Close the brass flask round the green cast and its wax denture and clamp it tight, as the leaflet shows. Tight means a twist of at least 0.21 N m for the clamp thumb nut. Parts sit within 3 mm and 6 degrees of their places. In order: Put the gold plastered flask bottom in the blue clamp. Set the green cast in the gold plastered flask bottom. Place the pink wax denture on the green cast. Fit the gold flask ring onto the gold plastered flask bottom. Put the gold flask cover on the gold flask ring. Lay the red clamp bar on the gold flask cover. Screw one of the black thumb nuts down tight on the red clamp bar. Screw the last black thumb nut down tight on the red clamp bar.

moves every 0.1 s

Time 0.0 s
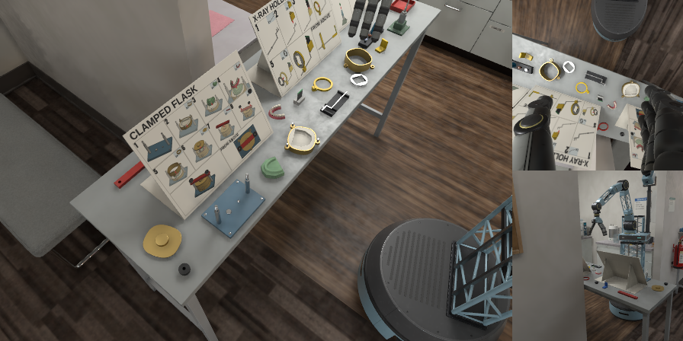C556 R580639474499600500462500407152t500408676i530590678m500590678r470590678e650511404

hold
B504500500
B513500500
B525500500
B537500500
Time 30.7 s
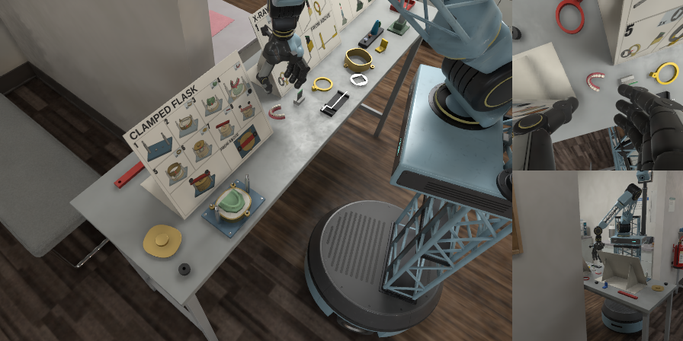C556 R521696469503600501590497543065t500454676i530543678m500543679r470543678e532545387

R501536507500520500500e474530509
R500539502500510500500
R500531500
R501519500
R501508500
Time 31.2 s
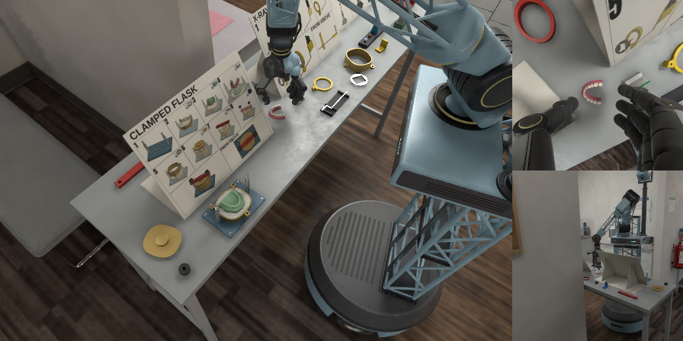C556 R522713471503600500597497524065t500454676i530543678m500543679r470543678e521558393

hold
hold
hold
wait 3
R496502498
R492505496
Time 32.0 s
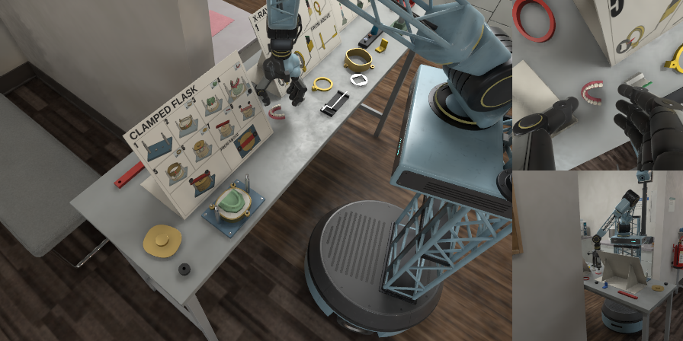C556 R521713470503600500597497525065t500454676i530543678m500543679r470543678e521558393

R493511496501500500500
R496515498
R499518499e492513505
R500519500e491514507
R500517500e493511507
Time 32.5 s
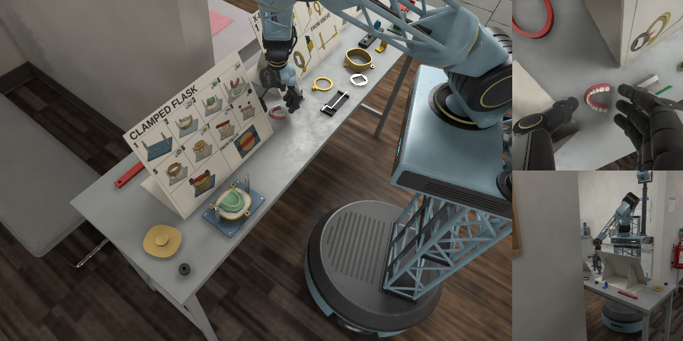C556 R519722469503600501597497525065t500454676i530543678m500543679r470543678e517564394

R500513500e495508506
R500507500e497505503
Re499502501
hold
Rt500502500i500498500m500498500r500498500
Rt500505500i500494500m500494500r500495500
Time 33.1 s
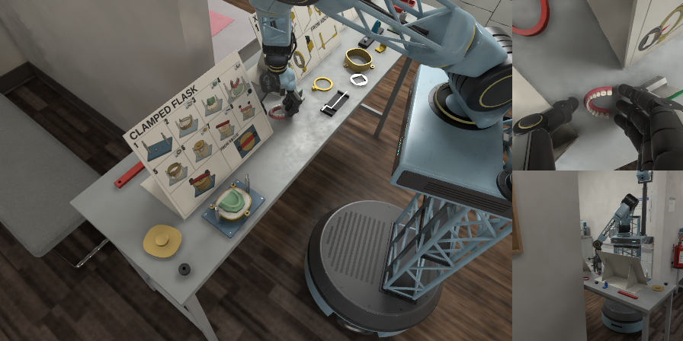C556 R519725469503600501597497525065t500455676i530543678m500543679r470543678e516567395

Rt500509500i500491500m500491500r500492500
Rt500511500i500489500m500489500r500489500
Rt500512500i500488500m500489499r500488500
R501501500t500507500i500494500m500494500r500495500
Rt500501500i500495500m500495500r500495500
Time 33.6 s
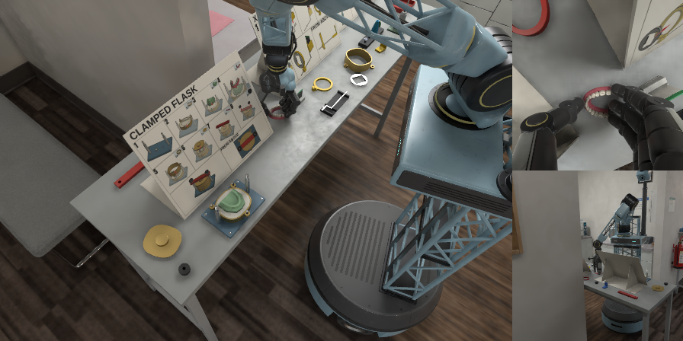C556 R519725469503600501597497525042t500465676i530531679m500530678r470531678e516566395

Rt500504499i500498499m500499500r500499500
Rt500508498i500496499m500498499r500497499
R500501500t500511497i500495498m500497498r500496498
hold
Rt500511497i500494498m500497499r500494498
R500500500t500510498r500493499
R500498500i500493498
R500496500
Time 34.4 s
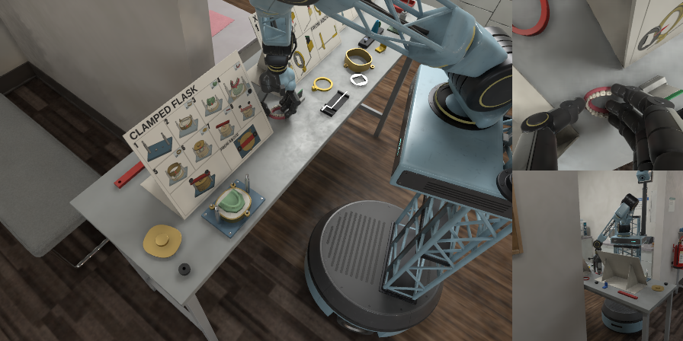C556 R519725469503600501597497525034t500467676i530531678m500524677r470531678e516566395

R500491500
R500487500
R500484500
R500483500
R500486500
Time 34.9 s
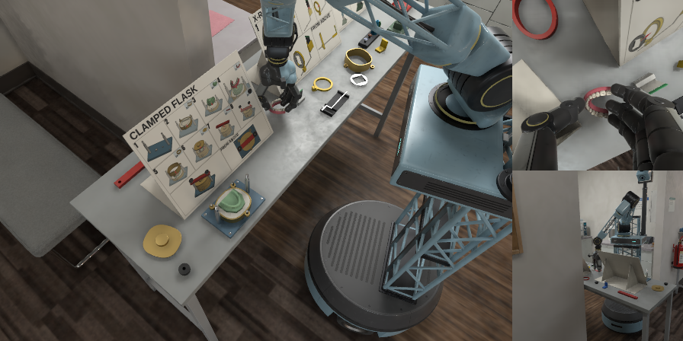C556 R519717469503600501597497525034t500467676i530530678m500524677r470531678e519561393

R501490501e503496495
R500495501e501499497
Re500500499
hold
hold
R501490500
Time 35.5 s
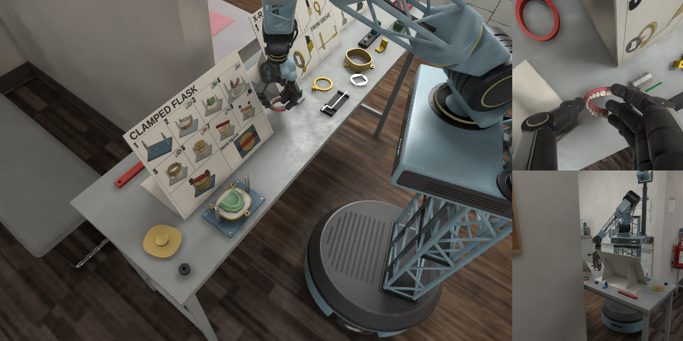C556 R519715469503600501597497525034t500467676i530530678m500524677r470531678e520560392

R501478500
R500464500500499500500e517478486
R499456498500497500500e522474482
R497457491500488500500e526472481
R494463483500480500500
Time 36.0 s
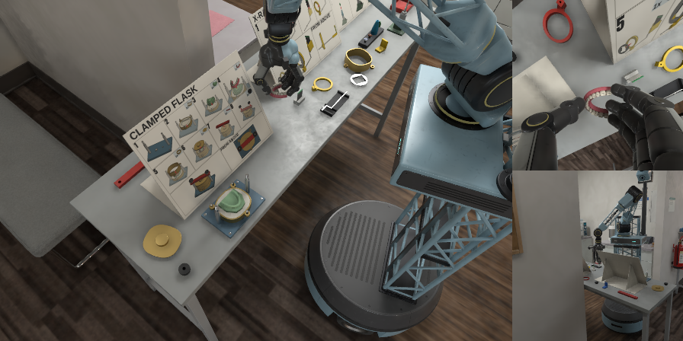C556 R518697468502600501595498532034t500467676i530531678m500524677r470531678e530547385

R489471470499474499500
R484478458499470499500
R481485448500467499500e530480471
R479490443500465499500e529484471
R478495441499464499500e526487476
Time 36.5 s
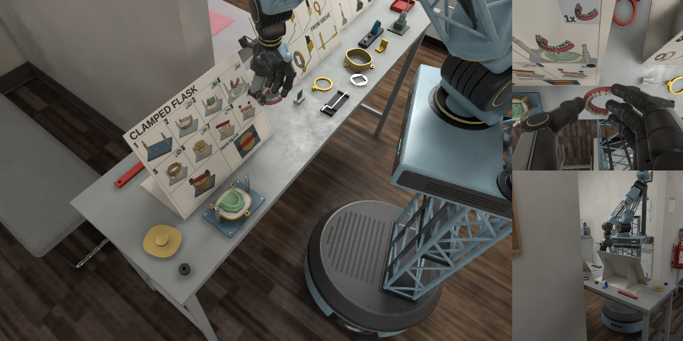C556 R510686444502600503562497578034t500467676i530531678m500524677r470531678e547535371

R478498441499464500500e523489481
R479500442499465500500e519491483
R479500441499465500500e517493484
R478500441499465500500
R478500441499465500500
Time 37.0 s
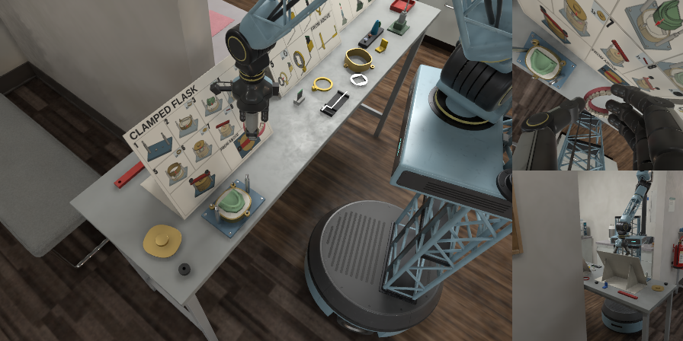C556 R498685412501600503499497600034t500467676i530530678m500524677r470531678e557531360

R479501441499464500500
R479503441499464500500
R479508443499466500500e500507486
R481514448499467500500
R486524460499471500500
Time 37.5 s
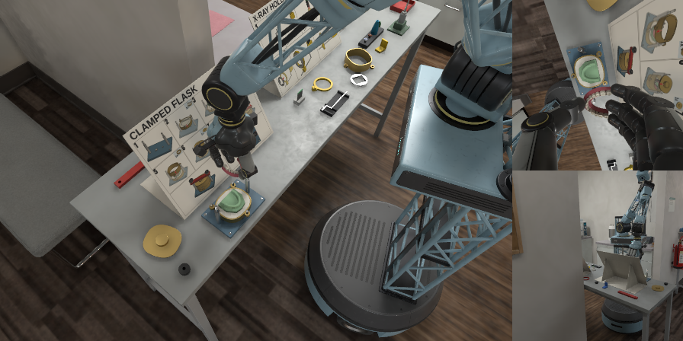C556 R486689381500600503438497578034t500467676i530531678m500524677r470531678e559533353

R491532476499477500500
R496540490499487500500
R499543498
R500536502
R501524503
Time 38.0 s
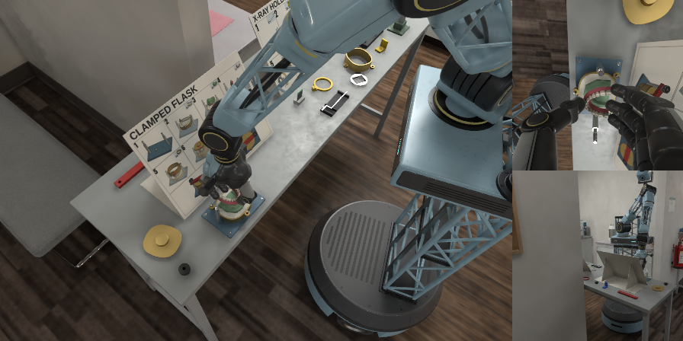C556 R484709374500600503422498562034t500467676i530531678m500524677r470531678e546544352

R501511502
R501504501
hold
hold
hold
hold
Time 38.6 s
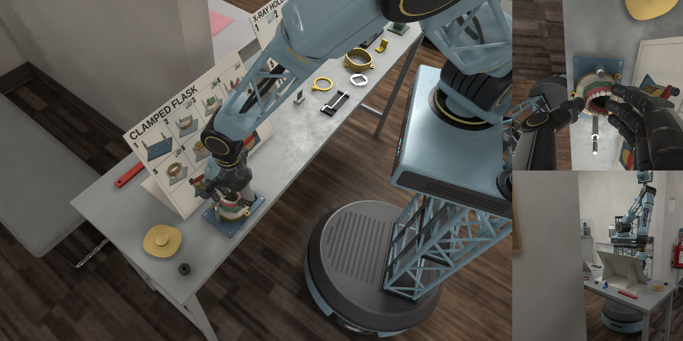C556 R484712374499600502422498563034t500467676i530531678m500524677r470531678e544546353

hold
R500500500500499500500
R500501500
R500502500500499501500
R500502500
R501503501
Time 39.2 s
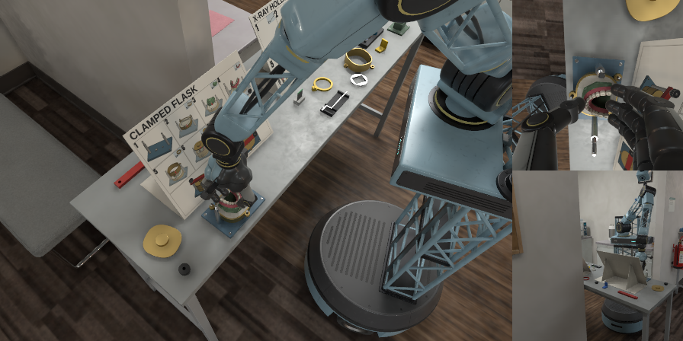C556 R484712374498600503421497562034t500467676i530531678m500524677r470531678e544546354

R501504500
R500504500
R500504500
R500505500
R500505501
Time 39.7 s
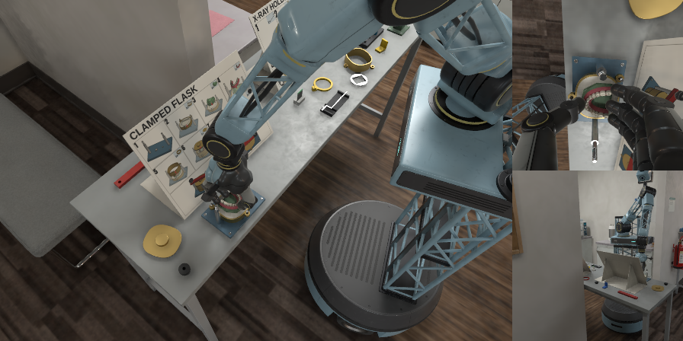C556 R484715374498600502421497562034t500467676i530530678m500524677r470531678e542547354

R500500500
hold
hold
R500500501
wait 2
Rt500509498i500494499r500493498
Rt500504499i500497500r500496499
Rt500499500i500499500r500500501
Ri500501500m500501500r500501500
Rt500499500r500501500
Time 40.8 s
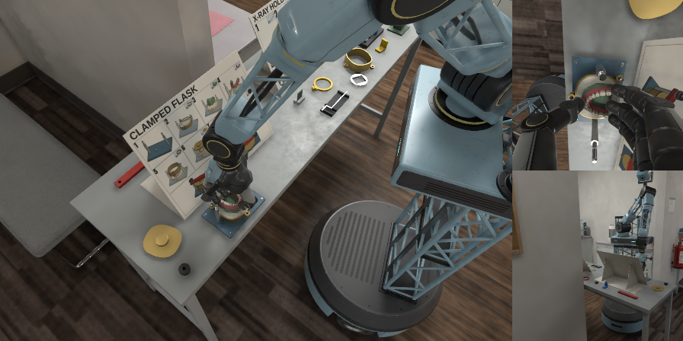C556 R484715374498600502421497562036t500465676i530532678m500524677r470532679e542547354

Ri500501500m500502500r500501500
Rt500498500i500502500m500503500r500502500
Rt500494500i500506500m500507501r500505500
Rt500490500i500509500m500513501r500508500
Rt500492500i500507500m500512501
Rt500496500m500509501
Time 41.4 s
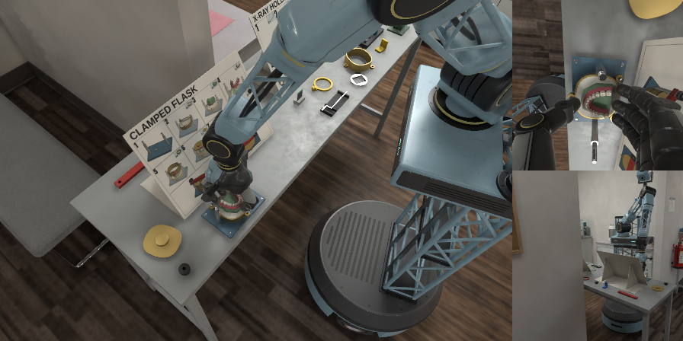C556 R484715374498600503421497562057t500457676i530540678m500537678r470540678e542547354

hold
hold
R500494500m500501500
R500486500m500501500
R503475503500499500500t500497500i500504500m500504500r500504500
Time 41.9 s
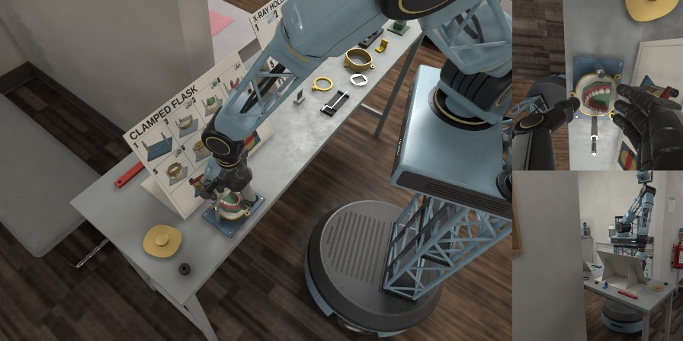C556 R484711374498600502421497562060t500457676i530541678m500540678r470541678e544545354

R507467508500497500500t500493500i500507500m500508500r500507500
R514466520500494500500t500490500i500510500m500511500r500510500
R524472534500492499500t500488500i500511500m500512500r500511500
R532481544500492499500t500488500i500512500m500512500r500512500
R535489549500492499500t500487500i500512500m500512500r500512500e512478535
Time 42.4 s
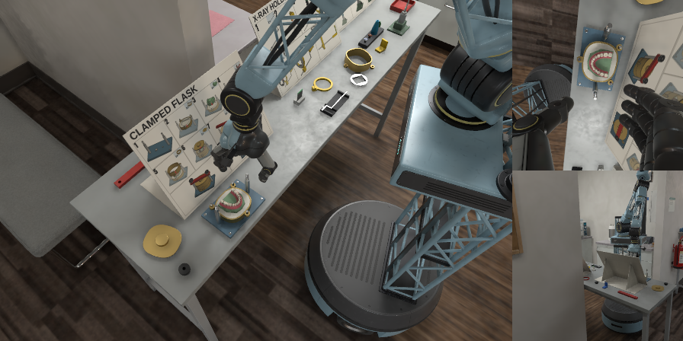C556 R496696390498600502414497551088t500444676i530555678m500555678r470555679e554531366

R537494550500491499500t500488500i500511500m500511500r500511500e509482537
R537498551500491499500e506485540
R536499550500492500500e505488538
R534500547500492500500e505490534
R533500543500493499500e505492534
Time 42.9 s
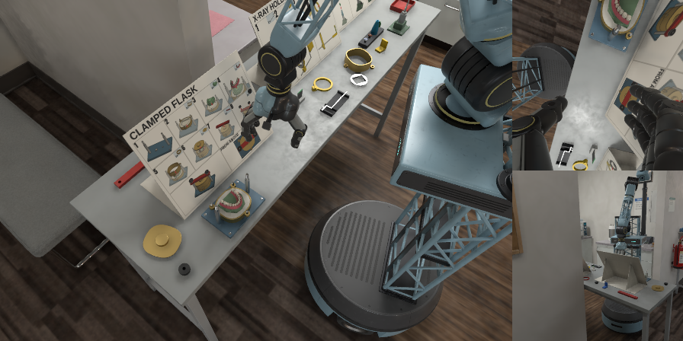C556 R515695417497600501407497537107t500434676i530564678m500564678r470564679e559522387

R530500541500493499500
R529500540500493499500
R528500539500494499500
R528500538500494499500
R528500538501494500500e506498524
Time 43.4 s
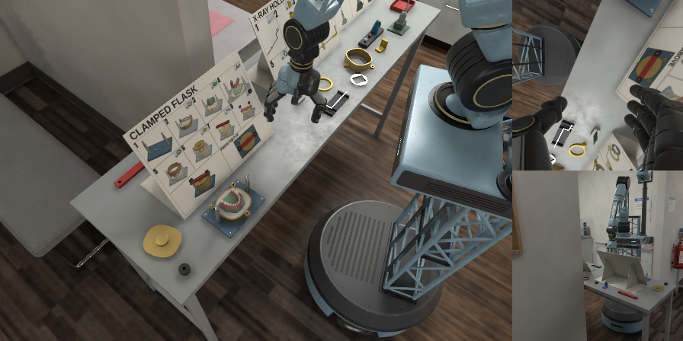C556 R531695438498600501403498524107t500434676i530564678m500564678r470564679e563519407

R531500542501493500500e504499519
R533500545500492500500e502501519
R533500545500493499500e500503518
R530500542500493499500e500503519
R529500540500493500500e503502524
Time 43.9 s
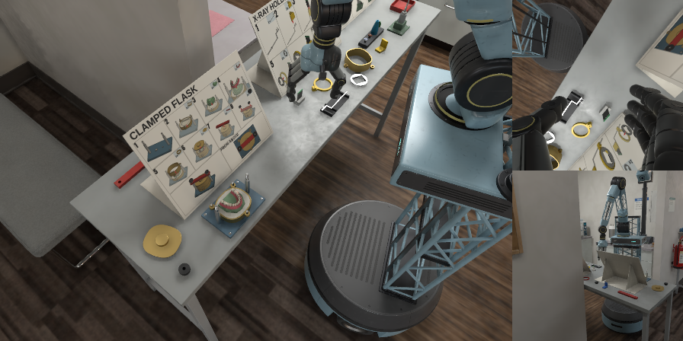C556 R548695461498600500401498511107t500434676i530564678m500564678r470564679e565519419

R529501540501493500500e507502529
R529501541501493499500e510502531
R530500542500493499500e511502532
R532500543500493500500e512503532
R533500545500492500500e513504532
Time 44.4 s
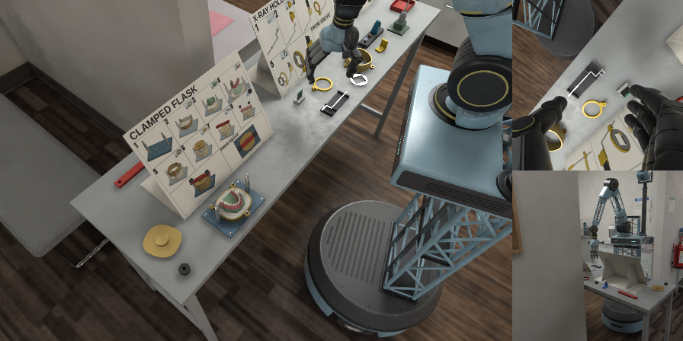C556 R565696484497600500400497497107t500434676i530564678m500564678r470564679e571520436

R534500547500492499500
R535500548501492499500
R536500550501492500500
R537500551500492500500
R538501551500492499500e513511533
